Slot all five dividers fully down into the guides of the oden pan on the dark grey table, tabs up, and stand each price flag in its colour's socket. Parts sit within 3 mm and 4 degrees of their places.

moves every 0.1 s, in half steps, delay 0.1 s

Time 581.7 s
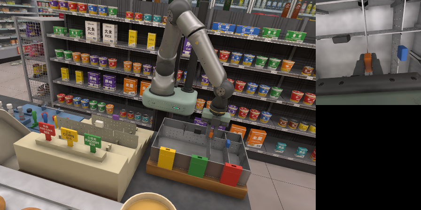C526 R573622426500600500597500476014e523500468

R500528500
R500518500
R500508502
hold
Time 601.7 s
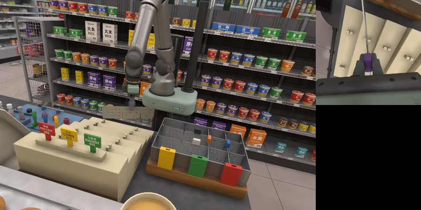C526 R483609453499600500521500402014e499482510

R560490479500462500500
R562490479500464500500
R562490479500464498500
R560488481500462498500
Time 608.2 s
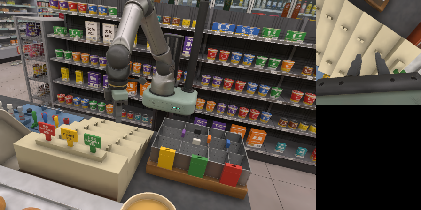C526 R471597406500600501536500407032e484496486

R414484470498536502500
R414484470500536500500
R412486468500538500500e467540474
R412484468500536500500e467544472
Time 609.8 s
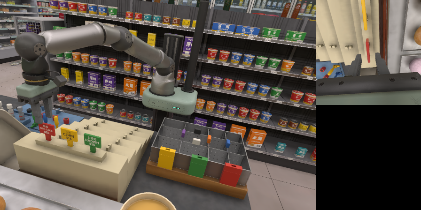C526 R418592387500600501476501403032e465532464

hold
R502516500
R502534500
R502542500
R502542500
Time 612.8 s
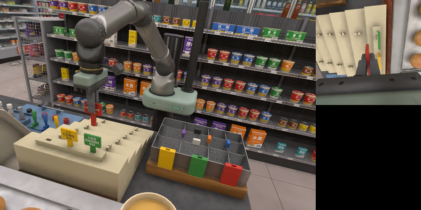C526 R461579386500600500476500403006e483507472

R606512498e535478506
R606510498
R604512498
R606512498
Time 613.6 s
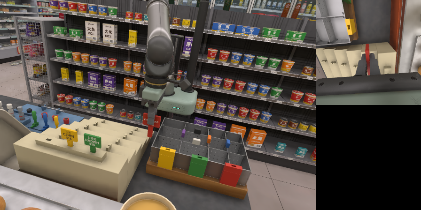C526 R508585385500600500476500403006e501499472

R604512498e537504488
R606512498e541506485
R606512498e542508483
R606512498e544510483
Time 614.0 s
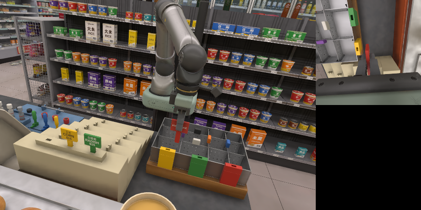C526 R532587385500600500476500403006e510500469

R606510498e544514481
R607512500e546516481
R604512498e548520480
R604512498e550524478
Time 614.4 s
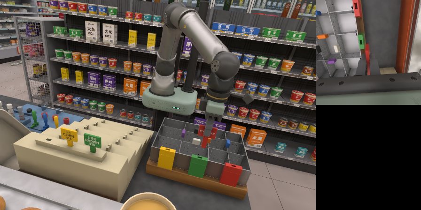C526 R556590385500600501476501403006e520503464

R604518498e552528478
R602524498e554532478
R586536498e548534476
R566548499e538534480
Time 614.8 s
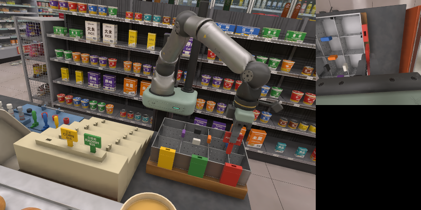C526 R578594385500600501476501403006e532510459

R536550500e522526483
R514544500
R502530500
R500518500
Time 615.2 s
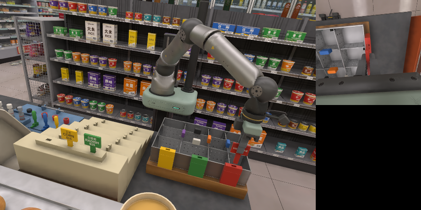C526 R585605384500600500476501403006e537516455

R498510500
R498506500
hold
hold
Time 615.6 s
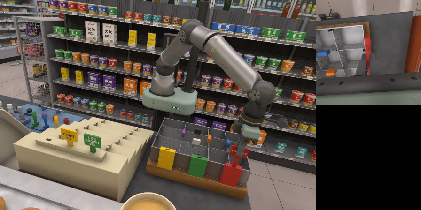C526 R585607384500600500476500403006e538517455

hold
R500500500
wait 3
R500502500
R500506500
R500510500
R500512500
R500514500
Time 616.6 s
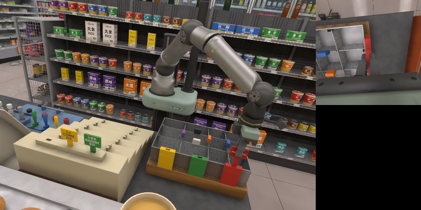C526 R585608384500600500476500403006e538517454

R500516500
R502518500
R502516500
R500512500
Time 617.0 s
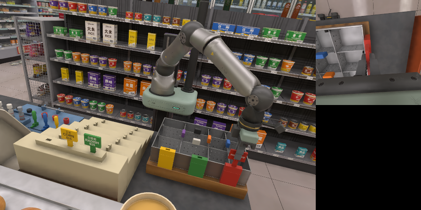C526 R585612384500600500476501403006e538518454

R500508500
hold
hold
R500502500500500500526
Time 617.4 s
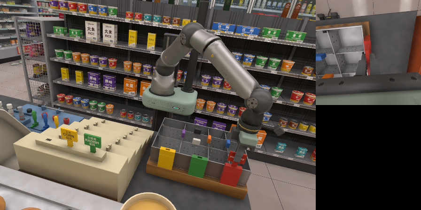C526 R585613384500600500476500403006e538519453

hold
hold
hold
R500496500
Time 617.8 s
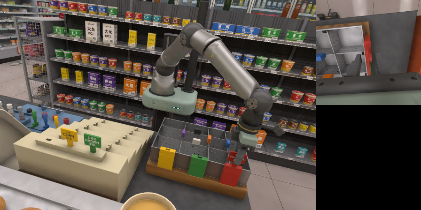C526 R585614384500600500476500403032e538519453

R500480500
R496458500
R480440500
R458434499
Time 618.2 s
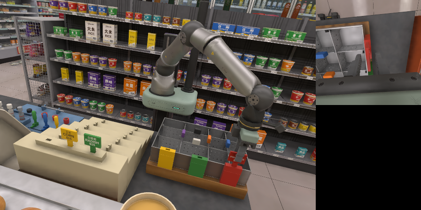C526 R585609384500600500476500403032e538517454

R427450494e454468517
R405472493e441472515
R394486492e441476515
R395488494e445480516
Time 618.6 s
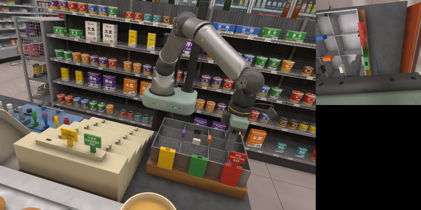C526 R570598383500600500476500403032e529510458

R395490494e449482516
R393490494e449486514
R395488494e451488514
R395488494e453492513
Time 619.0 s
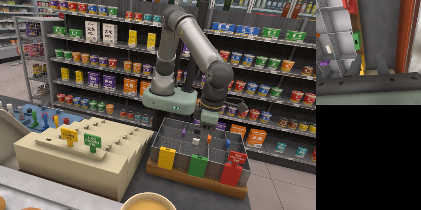C526 R546596382501600500476500403032e517506462

R395490494e455496511
R394490492e457498509
R392488492e457500509
R393490494e457504507
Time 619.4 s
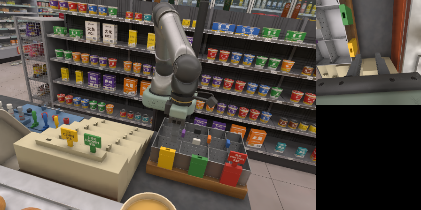C526 R523593380501600500476500403032e507505464

R395490494e458508507
R394490492e458510505
R394490492e458514501
R393490494e460516501
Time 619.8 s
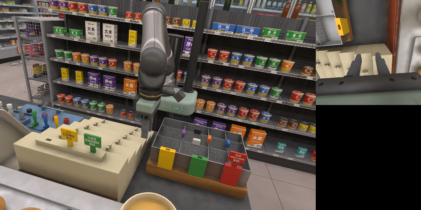C526 R499591379501600500476500403032e497506466

R393490494e460520499
R397490494e459524495
R403494493e463528494
R413498494e467530492
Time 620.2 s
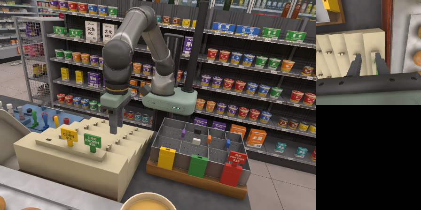C526 R476589378501600500476501403032e488511465

R433506496e473526493
R455512497
R478516499
R494514499
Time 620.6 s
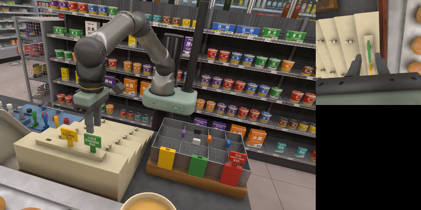C526 R460590377501600500476501403032e482517463

R500510500
R500506500
R500504500
hold
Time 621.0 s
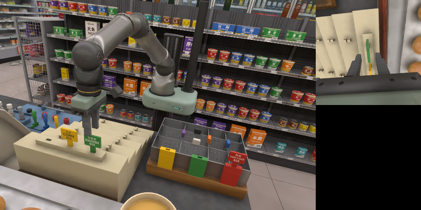C526 R459592377500600500476501403032e481518463

hold
R500516500
R502534500
R502544500
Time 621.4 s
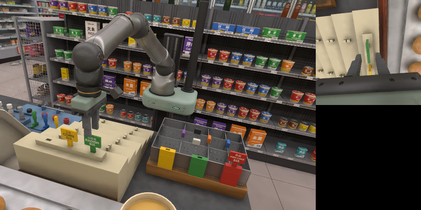C526 R460593377500600500476500403032e481518462

R500542500
R500532500
R500520500
R500510500
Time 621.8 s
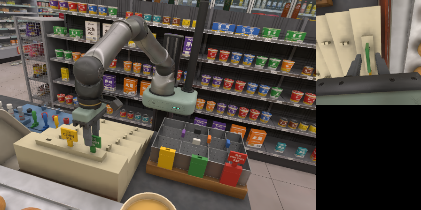C526 R460602377500600500476501403032e480520461

hold
hold
hold
R502500500498500502468
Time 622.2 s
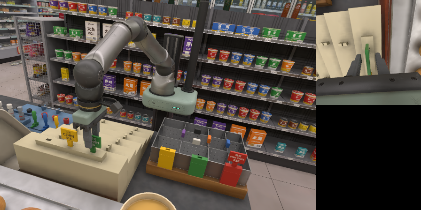C526 R460603377500600500476501403032e480521461

hold
R500500500500500500500
R498500500
R500492500
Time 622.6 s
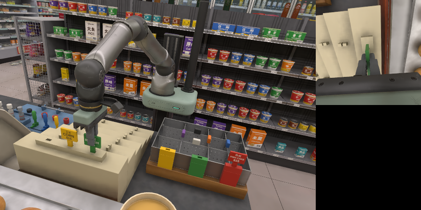C526 R460603376500600500476500403006e480520461

R500478500
R510466501
R529458505
R555462510
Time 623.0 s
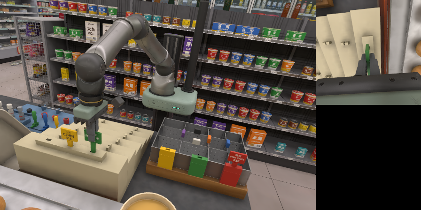C526 R461598377500600500476500403006e481518462

R582480513e528464517
R598496515
R605504516
R607504518
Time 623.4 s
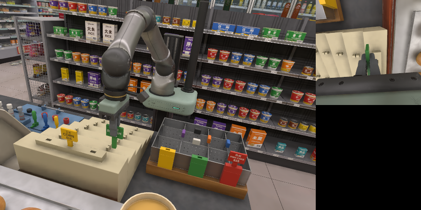C526 R480594380499600500476500403006e488510466

R605504518
R603504517
R603506517
R605506516e534486502
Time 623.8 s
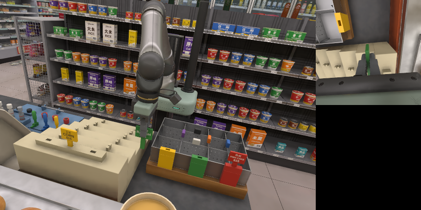C526 R503596384500600500476500403006e498504468

R605504516
R603504517
R605504516
R605506516
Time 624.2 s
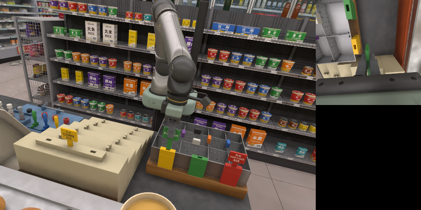C526 R526597387500600500476500403006e507501468

R603506517
R597510517
R588516514e533510488
R564526511
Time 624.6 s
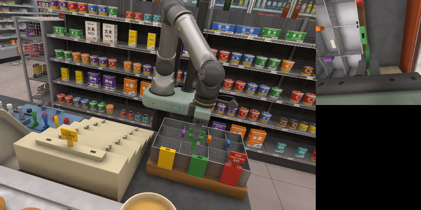C526 R548599391499600500476500403006e517501467

R533534504
R510532501
R502522500
R500514500
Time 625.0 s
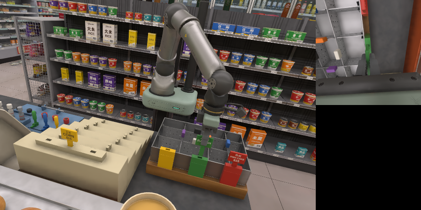C526 R555605392500600500476500403006e521504464

R500508500
R498504500
hold
hold
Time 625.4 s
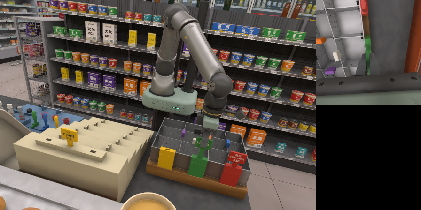C526 R555607392500600500476500403006e521504463

R500500500
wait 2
R502504500
R502506500
R500510500
R500514500
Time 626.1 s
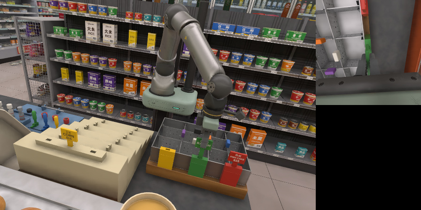C526 R555608392500600500476500403006e521505463

R500516500
R500516500
R500518500
R500516500
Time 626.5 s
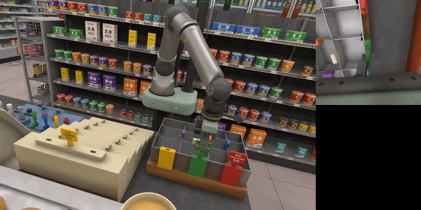C526 R555611392500600500476500403006e521506462

R500510500
R500504500
R500502500
hold
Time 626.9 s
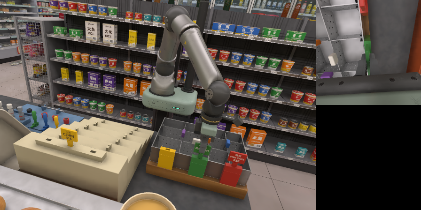C526 R555613392500600500476500403006e521507461

hold
R500500500500500500526
hold
hold
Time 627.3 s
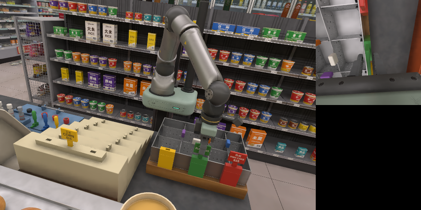C526 R555613392500600500476500403032e521507461

hold
R502490500
R500470500
R488448499
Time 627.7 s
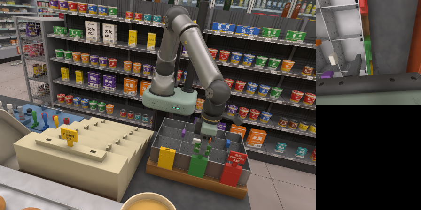C526 R555612392500600500476500403032e521507461

R468434498
R439440495e465478526
R413462492e454486519
R396480490
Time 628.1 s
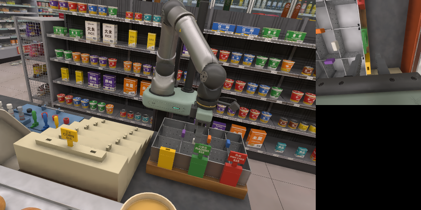C526 R545599391500600500476500403032e517501467

R392486490
R392488490
R392488490
R392490490
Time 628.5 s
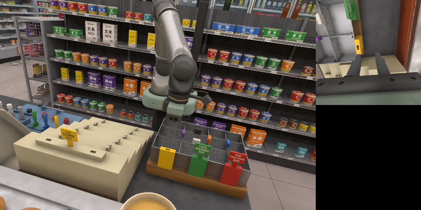C526 R522596389500600500476500403032e507500470

R392490492e452508503
R392488490
R392488490
R394488490
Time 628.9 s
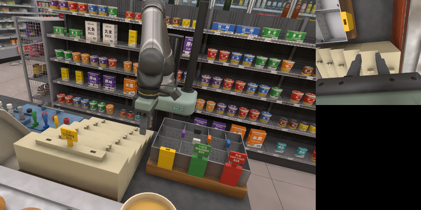C526 R498593387500600500476500403032e497501471

R392490490
R392488490
R392488492
R392488492e453532491
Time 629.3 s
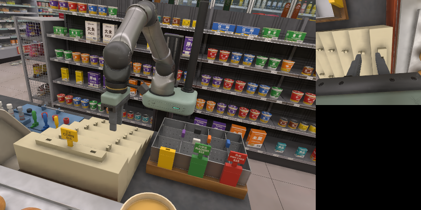C526 R474591385500600500476500403032e489505470

R392490490500502500500e450538488
R396492490e456542485
R404494491
R421500493
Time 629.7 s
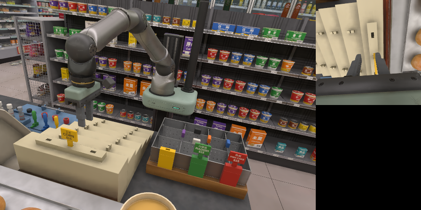C526 R451588383500600500475500403032e479513468

R441508495
R466514498
R486516498
R496512498
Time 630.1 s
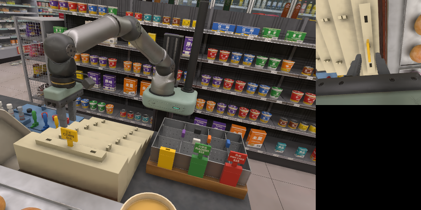C526 R439590382500600500475500403032e473521465

R500508500
R500506500
hold
hold
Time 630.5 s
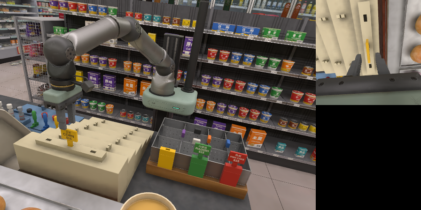C526 R439592382500600500475500403032e473522465

hold
R502516500
R502534500500498500500
R500544500
R500542502
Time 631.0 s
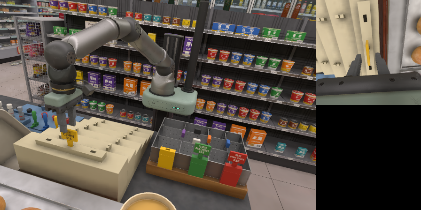C526 R439596381500600500476500403032e473523464

R500532500
R500520500
R500510500
hold
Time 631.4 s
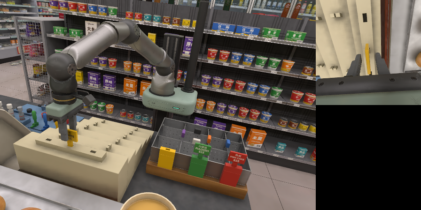C526 R439603382500600500476500403032e472524464

hold
hold
R500500500500500500468
hold
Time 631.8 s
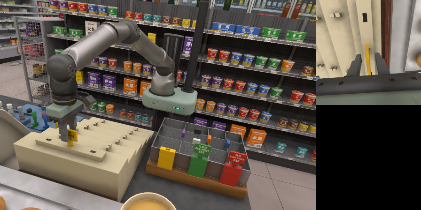C526 R439603382500600500476500403029e472524464

hold
hold
R500492500
R500478500
R510464503
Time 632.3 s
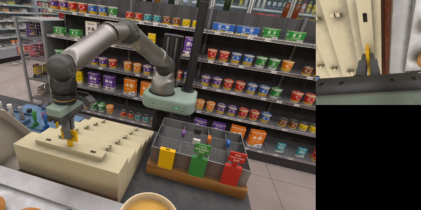C526 R439603382500600500476500403006e472524464

R529456507
R558464512
R586482516e531446525
R603498521e535448526
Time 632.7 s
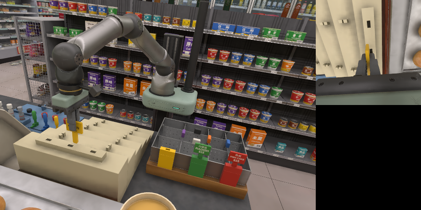C526 R446595383500600500476500403006e476517466

R605504522e539452524
R605504522
R605504522
R605506522
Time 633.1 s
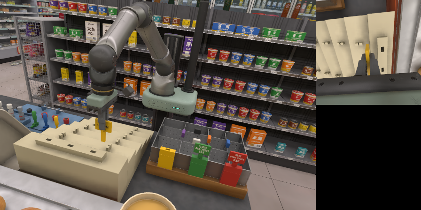C526 R469595388500600500476500403006e485506472

R605506522
R605504520
R605504520
R605506522e535484508
